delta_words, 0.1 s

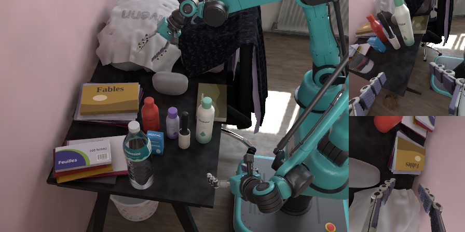R -113 958 1107, -65 75 -14, -76 -65 6, 65. L 167 1039 604, -29 66 69, 94 8 33, 113. Camera 1905, 0 78 63, 100 0 0

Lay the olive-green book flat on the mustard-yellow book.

R right 15 up 37 away 50 cw 4 L right 30 down 11 away 55 tipnear 9 cw 3 tipright 4 close 1
